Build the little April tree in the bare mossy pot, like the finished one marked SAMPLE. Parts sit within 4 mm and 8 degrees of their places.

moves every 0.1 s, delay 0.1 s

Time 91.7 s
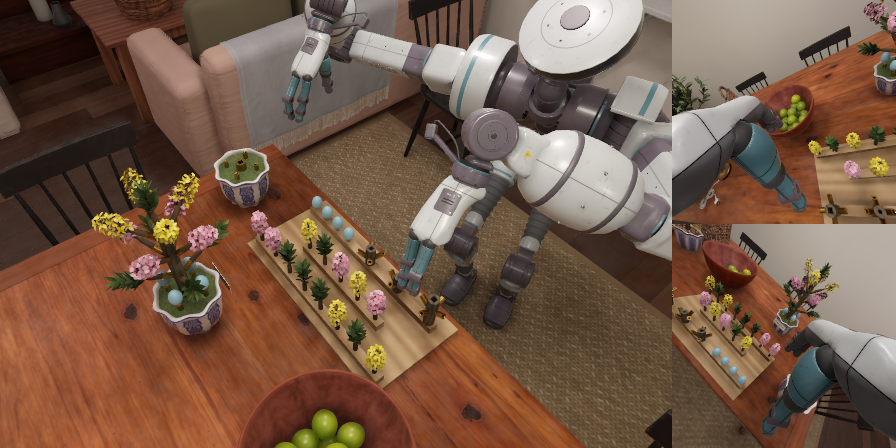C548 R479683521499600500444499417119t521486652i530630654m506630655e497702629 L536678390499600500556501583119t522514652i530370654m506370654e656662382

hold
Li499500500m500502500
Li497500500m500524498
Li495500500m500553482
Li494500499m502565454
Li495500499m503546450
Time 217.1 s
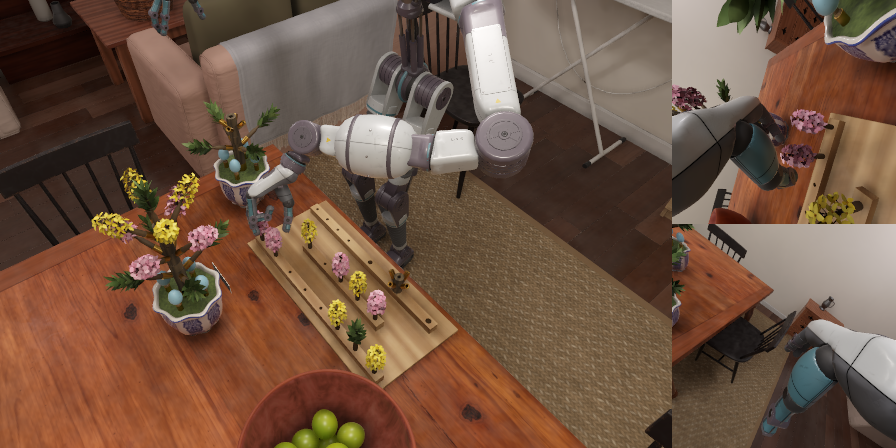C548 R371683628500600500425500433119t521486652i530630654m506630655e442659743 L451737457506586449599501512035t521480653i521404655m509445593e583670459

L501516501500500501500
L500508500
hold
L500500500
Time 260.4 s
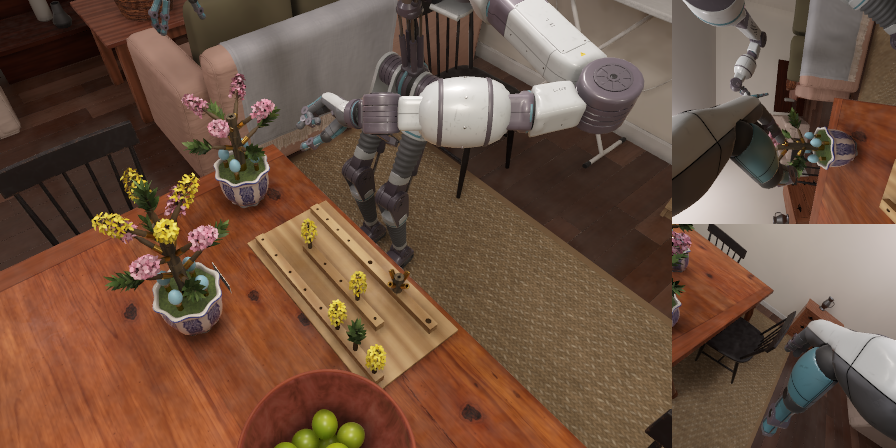C548 R371683628500600500425499433119t521486652i530630654m506630655e442659743 L477691491426567494524518405029t522476654i522408655m509446593e631640464

L526518471507485489500
L525517471506486489500
L523517471506486490500
L523518471507485490500
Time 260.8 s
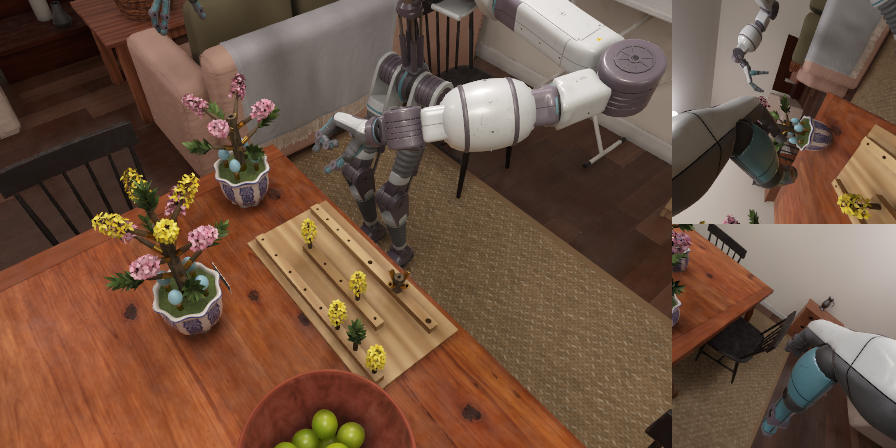C548 R371683628500600500425499433119t521486652i530630654m506630655e442659743 L489699478439578487547522414029t522476654i522408655m509446593e639633468

L523518472507485490500
L523518472506485490500
L523519471506486490500
L523519471507486489500
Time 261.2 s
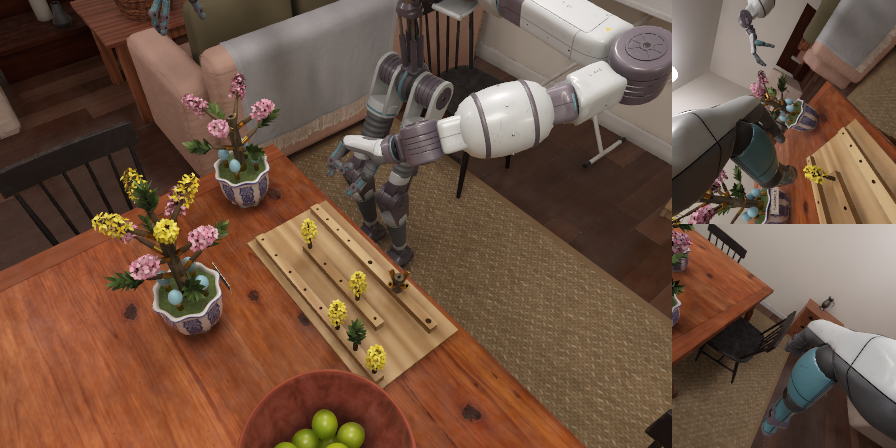C548 R372683628500600500425499433119t521486652i530630654m506630655e442659743 L500708466454588484567522429029t522476654i522408655m509446593e644629471

L523519470507485489500
L522520471506485490500
L523521470506486490500
L524522469506486490500
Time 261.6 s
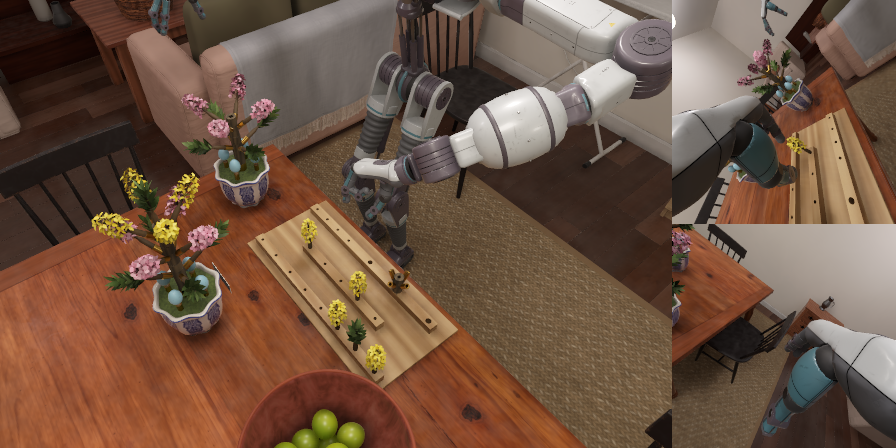C548 R371683628500600500425500433119t521486652i530630654m506630655e442659743 L510716454471595486583517448029t522476654i522408655m509446593e646627472

L524523468506485489500
L525525467506485489500
L526527466506485490500
L526528466506486490500
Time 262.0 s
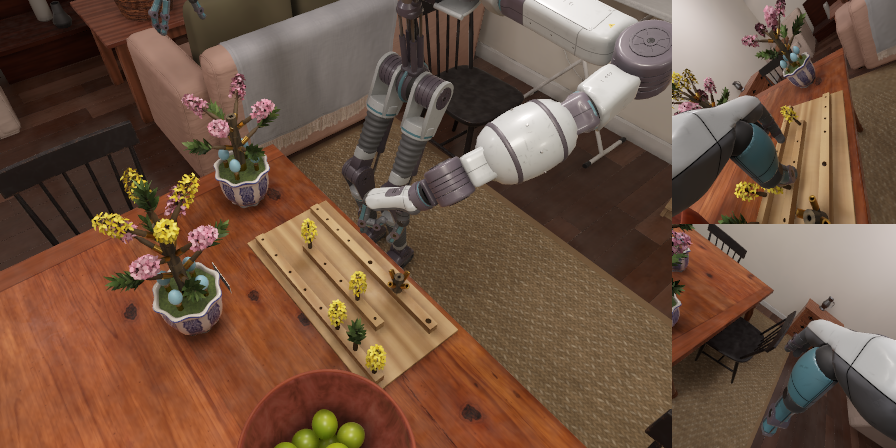C548 R371683628500600500425500433119t521486652i530630654m506630655e442659743 L522727440488599491595508469029t522476654i522408655m509446593e646628472

L525529467506488491500
L521528472504490492500
L515524481503492494500
L509516489501495496500
